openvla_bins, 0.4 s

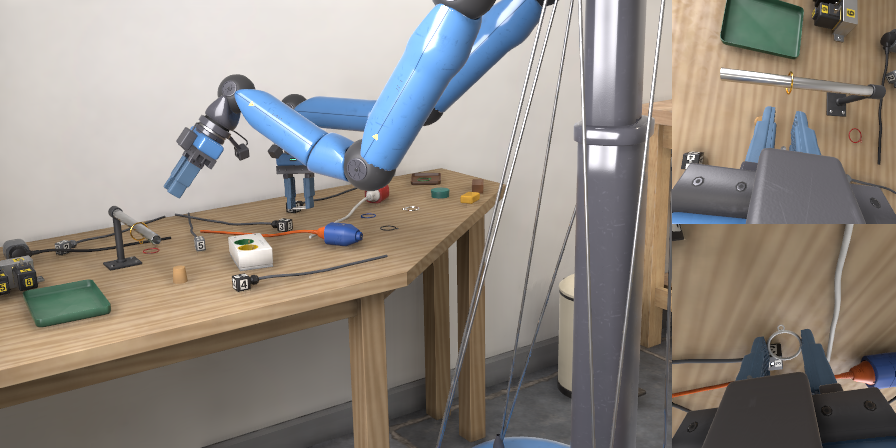R -85 -49 2133, 6 99 13, 92 0 -39, 37. L -319 -71 1756, -56 83 6, -41 -34 85, 20. Base. Camera 573, -5 -96 -27

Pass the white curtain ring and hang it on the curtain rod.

113 117 53 89 101 125 89 169 115 122 169 159 114 55 128 128 128
